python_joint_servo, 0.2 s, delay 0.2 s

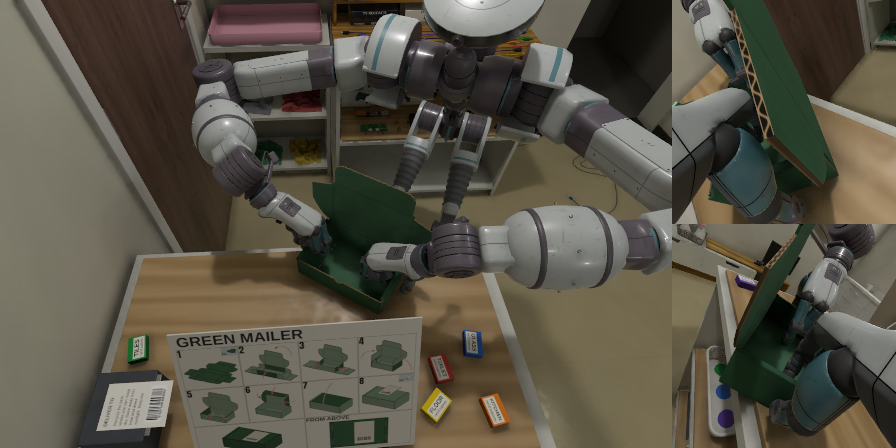R joints 108 66 -66 115 116 -61 -42, 641 -183 54, 1 19 -98, 11 98 19, 12, tips 22 37 152, 23 84 154, 9 55 83. L joints 140 43 -103 113 112 -49 -26, 645 7 35, -1 2 -100, -3 100 2, 46, tips 21 -13 153, 21 -104 154, 8 -54 93. Torso joints 240. Base. Camera 1091 73 818, -56 -24 -79, -40 91 1
right.servo_j([1.890, 1.154, -1.149, 2.010, 2.027, -1.063, -0.739])
right.gripper.move(0.012)
right.move_thumb(0.022, 0.037, 0.152)
right.move_index(0.023, 0.084, 0.154)
right.move_middle(0.009, 0.055, 0.083)
left.servo_j([2.441, 0.756, -1.799, 1.978, 1.954, -0.854, -0.461])
left.gripper.move(0.046)
left.move_thumb(0.021, -0.013, 0.153)
left.move_index(0.021, -0.104, 0.154)
left.move_middle(0.008, -0.054, 0.093)
torso.move(0.240)
base.move(0.000, 0.000, 0.000)

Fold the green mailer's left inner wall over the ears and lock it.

right.servo_j([2.016, 1.058, -1.232, 2.015, 1.854, -1.216, -0.551])
right.gripper.move(0.020)
right.move_thumb(0.021, 0.030, 0.153)
right.move_index(0.022, 0.089, 0.155)
right.move_middle(0.009, 0.054, 0.091)
left.servo_j([2.445, 0.739, -1.816, 1.972, 1.935, -0.863, -0.445])
left.gripper.move(0.048)
left.move_thumb(0.021, -0.012, 0.153)
left.move_index(0.021, -0.108, 0.154)
left.move_middle(0.008, -0.055, 0.093)
